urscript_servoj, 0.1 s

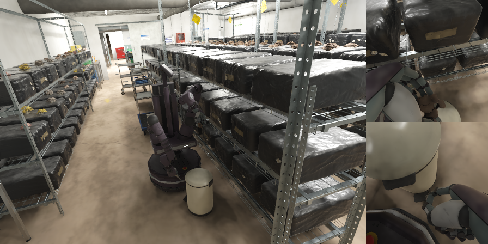R joints -10 51 -5 122 23 12 -6, 357 -68 345, -65 35 -67, 74 10 -67, 0, tips 35 89 106, 29 117 140, 5 32 68, -8 30 61, -21 31 56. L joints -10 0 30 111 -43 89 156, 488 153 848, 42 -21 -88, 16 -94 30, 42, tips 14 -11 140, 21 -67 140, 5 -69 141, -13 -63 136, -27 -65 121. Torso joints 140. Camera 1925 -391 1547, -89 24 -39, 30 95 -8
servoj([-0.1768, 0.8866, -0.0955, 2.1328, 0.3933, 0.2166, -0.1081]) # right
rq_move(255) # right
set_thumb([0.035, 0.089, 0.106]) # right
set_index([0.029, 0.117, 0.140]) # right
set_middle([0.005, 0.032, 0.068]) # right
set_ring([-0.008, 0.030, 0.061]) # right
set_little([-0.021, 0.031, 0.056]) # right
servoj([-0.1695, 0.0056, 0.5279, 1.9304, -0.7427, 1.5587, 2.7230]) # left
rq_move(161) # left
set_thumb([0.014, -0.011, 0.140]) # left
set_index([0.021, -0.067, 0.140]) # left
set_middle([0.005, -0.069, 0.141]) # left
set_ring([-0.013, -0.063, 0.136]) # left
set_little([-0.027, -0.065, 0.121]) # left
set_torso([0.140])

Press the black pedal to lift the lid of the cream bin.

servoj([-0.1838, 0.8780, -0.0970, 2.1379, 0.3927, 0.2198, -0.1023]) # right
set_thumb([0.035, 0.090, 0.105]) # right
set_index([0.029, 0.118, 0.140]) # right
set_middle([0.006, 0.031, 0.068]) # right
set_little([-0.022, 0.030, 0.056]) # right
servoj([-0.1645, 0.0067, 0.5345, 1.9207, -0.7423, 1.5668, 2.7188]) # left
rq_move(196) # left
set_thumb([0.014, -0.020, 0.139]) # left
set_index([0.021, -0.063, 0.139]) # left
set_middle([0.005, -0.065, 0.140]) # left
set_ring([-0.013, -0.062, 0.136]) # left
set_little([-0.028, -0.065, 0.121]) # left
set_torso([0.116])
